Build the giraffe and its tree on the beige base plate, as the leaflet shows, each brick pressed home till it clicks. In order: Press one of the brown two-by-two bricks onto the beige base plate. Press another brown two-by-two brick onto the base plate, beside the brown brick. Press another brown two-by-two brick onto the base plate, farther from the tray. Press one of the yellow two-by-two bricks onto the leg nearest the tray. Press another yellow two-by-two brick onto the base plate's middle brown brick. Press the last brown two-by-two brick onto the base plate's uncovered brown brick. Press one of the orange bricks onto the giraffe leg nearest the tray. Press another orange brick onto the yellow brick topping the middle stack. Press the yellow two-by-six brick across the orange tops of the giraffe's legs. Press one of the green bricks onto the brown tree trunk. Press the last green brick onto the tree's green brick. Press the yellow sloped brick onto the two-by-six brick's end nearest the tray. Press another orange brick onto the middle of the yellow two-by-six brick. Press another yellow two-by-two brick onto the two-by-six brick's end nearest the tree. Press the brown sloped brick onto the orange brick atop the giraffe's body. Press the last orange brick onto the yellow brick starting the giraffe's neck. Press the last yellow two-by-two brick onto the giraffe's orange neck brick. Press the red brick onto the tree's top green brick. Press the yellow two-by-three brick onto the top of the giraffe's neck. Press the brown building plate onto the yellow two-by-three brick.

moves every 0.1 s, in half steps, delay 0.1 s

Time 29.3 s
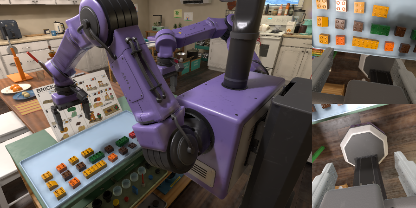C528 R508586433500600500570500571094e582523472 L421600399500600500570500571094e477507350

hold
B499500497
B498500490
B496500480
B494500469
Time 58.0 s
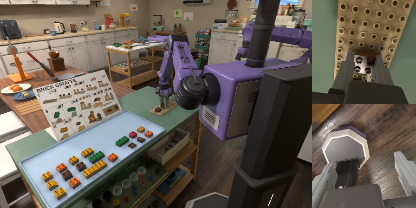C528 R625586512500600500594500534094e702544482 L511651529500600500576501435030e523540468

L500524498
hold
hold
hold
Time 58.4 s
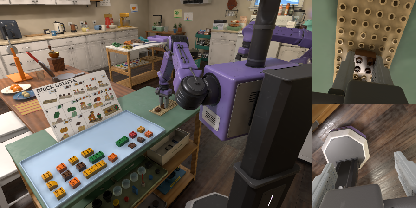C528 R625586512500600501594500534094e702544482 L511652529500600500576500435030e523541469

hold
L500510498
L500502498500500500514
L500500498
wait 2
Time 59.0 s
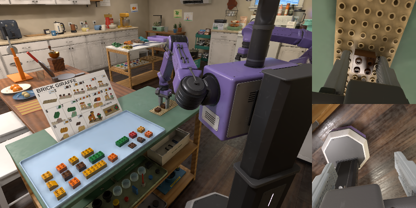C528 R625586512500600500594500534094e702545482 L511653529500600500576500435044e523541468

hold
hold
hold
hold
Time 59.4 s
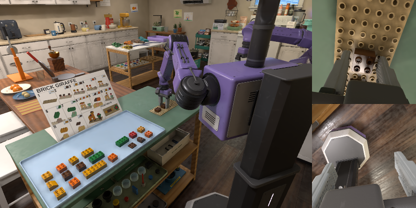C528 R625586512500600500594500534094e702544482 L511652529500600500576500435044e523540468

hold
L500480500
L497460495
L481440476
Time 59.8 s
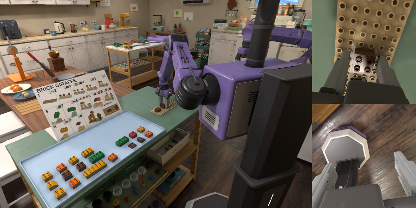C528 R625586512500600500594500534094e702544482 L511651529500600500576500435044e523540468

L464436447
L444452419
L431476400
L425496391
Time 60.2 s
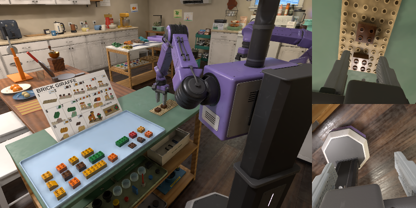C528 R625586512500600500594500534094e702544482 L504641520500600501576501435044e521530462

L422502388
L420502388e453462452
L422500388e452466450
L422500388e452470450
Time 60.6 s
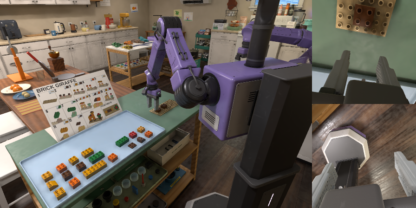C528 R625586512500600500594500534094e702544482 L491641501500600501576500435044e513521453

L422500388e449474447
L422502388
L422502388498502500500
L422502388
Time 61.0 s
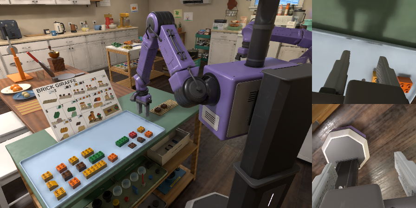C528 R625586512500600500594500534094e702544482 L478641482500600501576500435044e504516444

L422500388
L422500388
L422500388
L422502388
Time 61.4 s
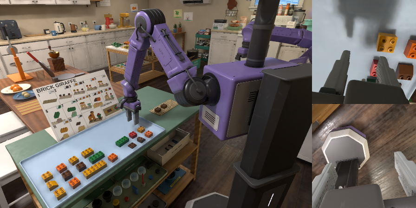C528 R625586512500600500594500534094e702544482 L464641463500600500575500434044e494514433

L420502388
L420502388
L420500388
L420500388
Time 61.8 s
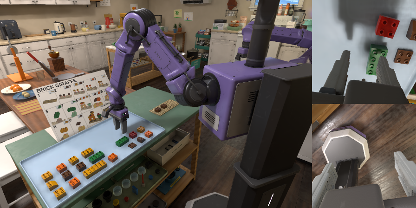C528 R625586512500600500594500534094e702544482 L451642444500600501575500434044e486514420

L420500388e473512441
L420500388e477514458
L420500388e481516474
L420500388e479520483
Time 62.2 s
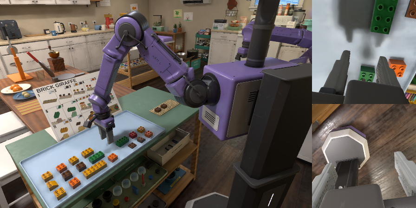C528 R625586512500600500594500534094e702544482 L438642424500600500575500434044e481516408

L420500388e476524487
L423500392e473528492
L427500399500502500500e472532497
L442500418e475530500
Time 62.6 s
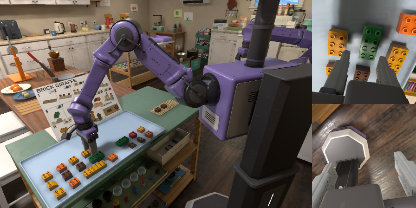C528 R625586512500600500594500534094e702544482 L424642406500600500576500434044e477520405

L458500439e480524503
L477498467499500502500
L490500484
hold
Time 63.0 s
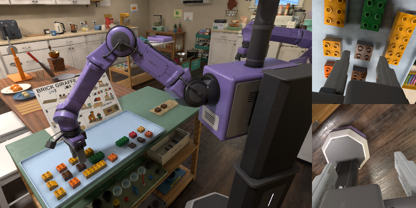C528 R625586512500600500594500534094e702544482 L417642395500600500575500434044e473525405

hold
hold
L500510502500502500497
L500524502500506500496
L500540500500506500497
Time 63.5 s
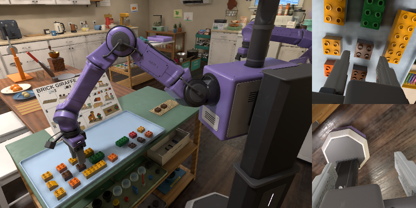C528 R625586512500600500594500534094e702544482 L417642395500600500575500434041e473525405

L498550500500506500500
L498548500
L500538500
L500522500
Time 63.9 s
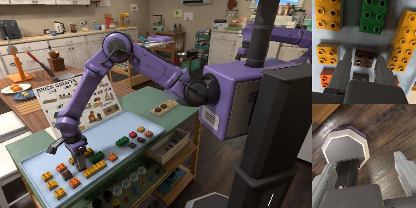C528 R625586512500600500594500534094e702544482 L417650395500600500572500431038e469530404

hold
L500500500
L500498500500500500497
L500500500500500500496
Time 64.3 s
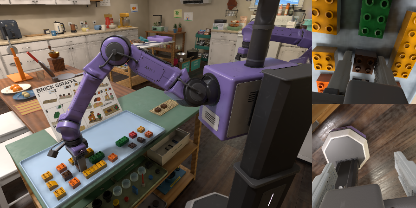C528 R625586512500600500594500534094e702544482 L417653395500600500572500431038e468532403

L500500500
L500500500500500500497
hold
L500500500500500500497
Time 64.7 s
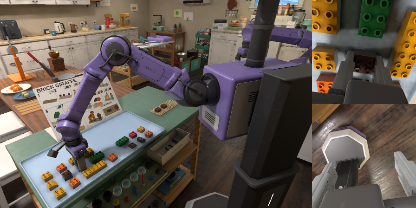C528 R625586512500600500594500534094e702544482 L417653395500600500572500431031e468532403

hold
hold
L500500500500500500496
L500500500500500500508
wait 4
L502478500500500500490
L503456505
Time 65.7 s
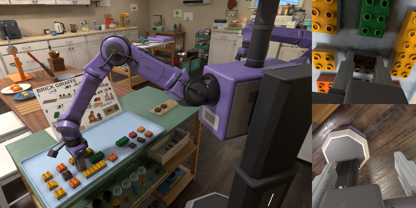C528 R625586512500600500594500534094e702544482 L417653395500600500572500431031e468532403

L517434525
L535428549
L557446576
L572472597500498500500e549454562
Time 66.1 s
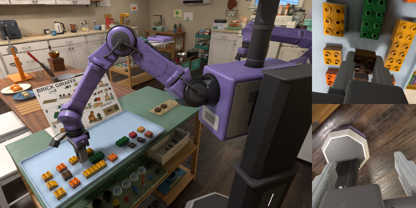C528 R625586512500600500594500534094e702544482 L420642400499600500572500431030e473525406

L581494609e544466569
L582502613e544474569
L582502613e547478564
L582500613e549482564
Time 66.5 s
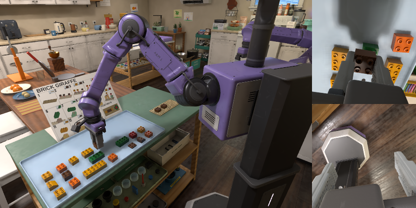C528 R625586512500600500594500534094e702544482 L433640418499600500573500432030e482517417

L582500613501498498500
L582500613
L580502614
L580502614
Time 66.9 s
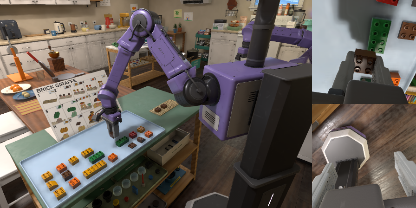C528 R625586512500600500594500534094e702544482 L448640438500600500574500432030e490515428

L581500616
L583500615502498500500e568502563
L583500615e571506560
L582500613
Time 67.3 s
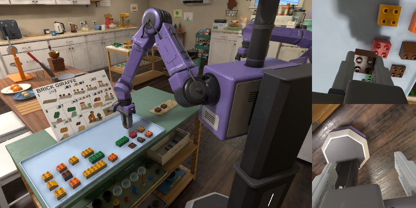C528 R625586512500600500594500534094e702544482 L462641457500600500574500433030e501514439

L580500614
L580500614
L581500616500498500500
L583500615
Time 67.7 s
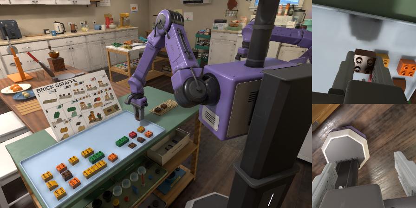C528 R625586512500600500594500534094e702544482 L476641477500600500574500433030e513516448

L583500615
L582500613e546528534
L580502614e525526527
L580502614501498498500e508526523
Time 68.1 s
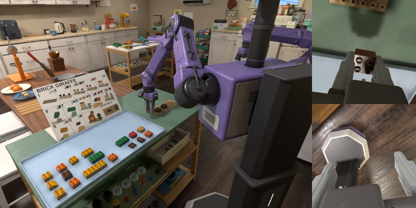C528 R625586512500600500594500534094e702544482 L490641496499600499575500434030e524521456

L581500616e498530525
L580500614e492536527
L580500614e493542531
L580500614e496552534
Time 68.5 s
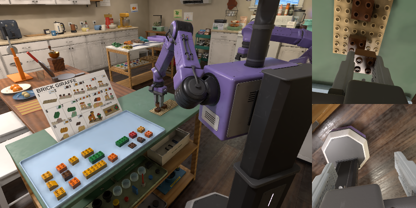C528 R625586512500600500594500534094e702544482 L504641516500600499575499434030e525526460

L580500614e495560536
L580502614502498500500e498572540
L577506608e497582538
L571510600e501592537
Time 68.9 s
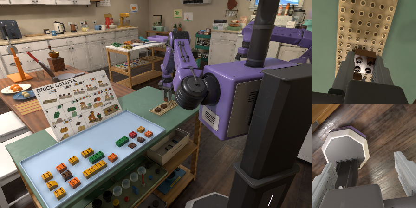C528 R625586512500600500594500534094e702544482 L518641535500600499576499435030e525536466

L549520572e497584530
L527528543e497564519
L510526516
hold
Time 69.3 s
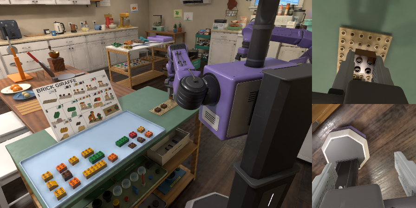C528 R625586512500600500594500534094e702544482 L526645547500600499576499435030e525551472

hold
L500500500
hold
hold
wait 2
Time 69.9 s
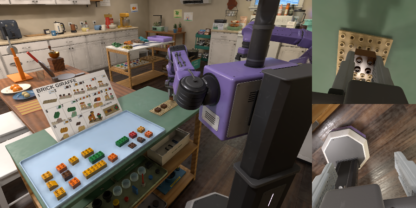C528 R625586512500600500594500534094e702544482 L526646547500600500576500435030e525553473

hold
L500510500
L498520500500498502500
L498526500
L498524500
L500518500
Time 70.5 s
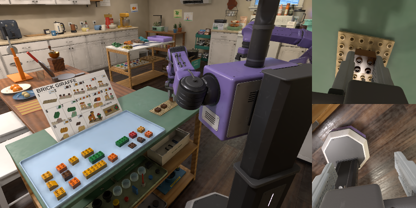C528 R625586512500600500594500534094e702544482 L526648547500600500577500436030e525555473

L501512498
L502508500
L500510500
L500512500
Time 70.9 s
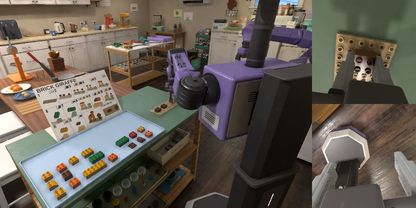C528 R625586512500600500594500534094e702544482 L526651547500600500577500436030e525556473

L500514500
L500518500
L500524500498500499500
hold
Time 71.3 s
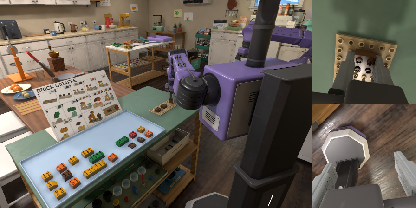C528 R625586512500600500594500534094e702544482 L526652547499600500577501436030e525557474

hold
hold
hold
L500510498
L500502498500500500514
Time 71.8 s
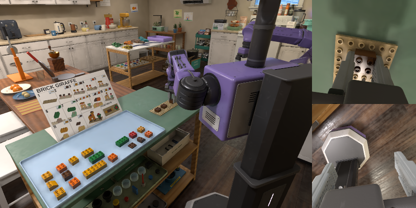C528 R625586512500600501594500534094e702544482 L526652547500600500576500436030e525558474

L500500498
L500498500
hold
hold
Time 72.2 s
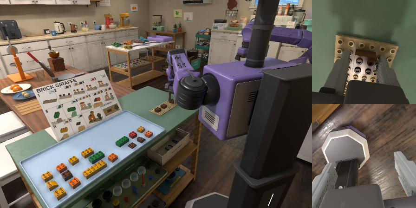C528 R625586512500600500594500534094e702545482 L526652547500600500576500436044e525557474

hold
hold
L500480498
L496458493
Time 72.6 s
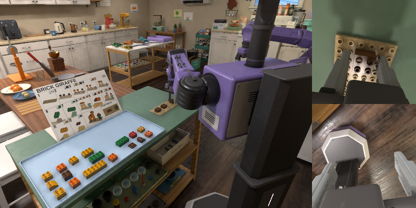C528 R625586512500600500594500534094e702544482 L526652547500600500576500436044e525557474

L482436470
L464436439
L446454408
L435478389500498500500
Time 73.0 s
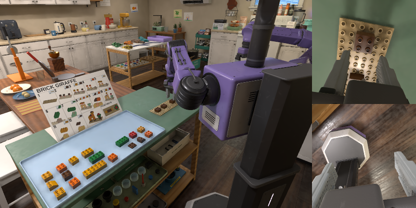C528 R625586512500600500594500534094e702544482 L523643541500600501576500436044e523546471

L430496378
L427502374498498500500
L429502374
L429502374498498500500
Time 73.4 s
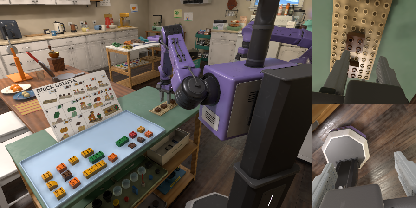C528 R625586512500600500594500534094e702544482 L511641521500600501577501436044e517530461

L429502374
L427502374
L429502374498498499500
L429502374
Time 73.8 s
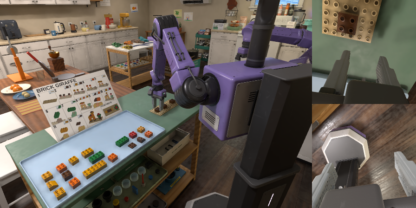C528 R625586512500600500594500534094e702544482 L499641500500600501578501437044e509520451

L429502374498498500500
L427502376498498500500
L430502379
L436502386498498500500
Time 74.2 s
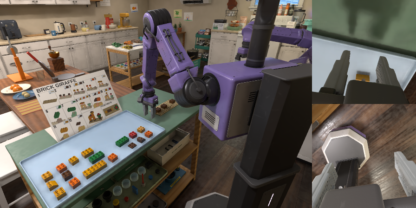C528 R625586512500600500594500534094e702544482 L487642479500600501579500438044e501515440

L447502404
L459502428
L475500459
hold
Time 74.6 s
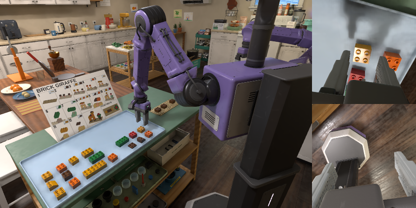C528 R625586512500600500594500534094e702544482 L478642463500600501579500439044e495512429

hold
hold
L500500500
L500502500500500500497
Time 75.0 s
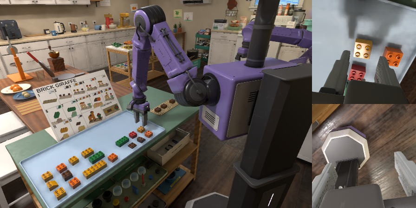C528 R625586512500600500594500534094e702544482 L477642462500600500579500439044e494512428

L498512500500498500496
L497526503500498500497
L497542503500496500500
L499552502
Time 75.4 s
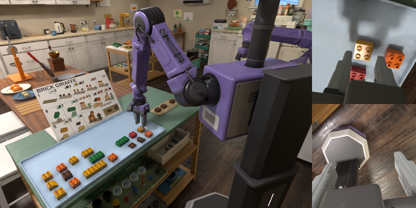C528 R625586512500600500594500534094e702544482 L477645462500600500579500439038e494513430

L499550502
L500542500
L500524500
hold
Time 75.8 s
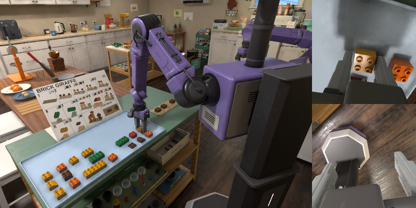C528 R625586512500600500594500534094e702544482 L477653462500600500580500440038e491519436

hold
L500500500500500500497
L500500500500500500496
hold
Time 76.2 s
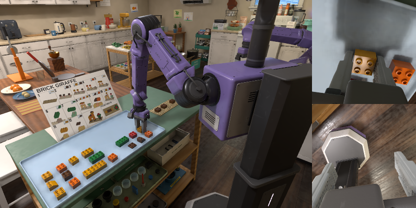C528 R625586512500600500594500534094e702544482 L477653462500600500580500440034e490520437

L500500500500500500497
hold
L500500500500500500497
hold
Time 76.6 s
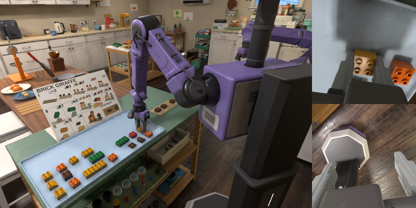C528 R625586512500600500594500534094e702544482 L477654462500600500580500440031e490520437

hold
L500500500500500500496
L500500500500500500508
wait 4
L500482500500500500490
L502462501
L508434515
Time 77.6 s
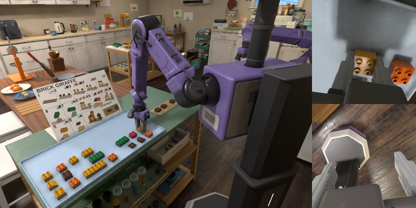C528 R625586512500600500594500534094e702544482 L477652463500600500580500440031e490520437

L517424533500502500500
L529440567
L540466593500504500500
L549488611
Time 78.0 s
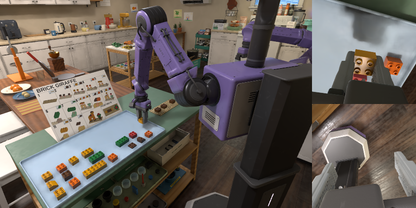C528 R625586512500600500594500534094e702544482 L480641469500600500580501439030e496513431

L551496619500504500500
L551496619
L552496617502504500500
L552496617502504500500
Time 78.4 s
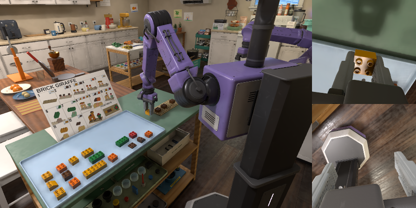C528 R625586512500600500594500534094e702544482 L488640489499600499578500438030e501516442

L550496617502504500500
L547498612502504500500
L544500600
L533510572
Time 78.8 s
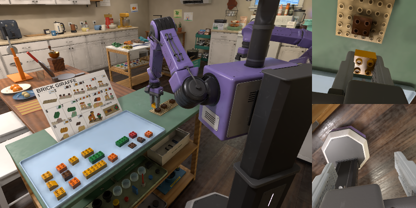C528 R625586512500600500594500534094e702544482 L497639509499600500577500436030e506522452

L520518545
L507518519
hold
hold
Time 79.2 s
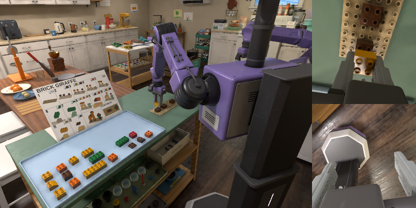C528 R625586512500600500594500534094e702544482 L500642517500600500576500436030e509528458

hold
L500498500
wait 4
L500510500
L500520500
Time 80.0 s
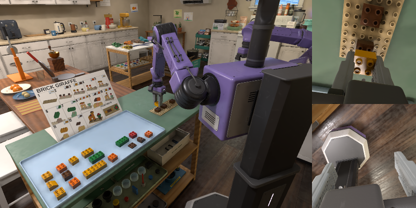C528 R625586512500600500594500534094e702544482 L500642517500600500576501436030e509528458

L500526498
L498524500
L500518500
L500512500
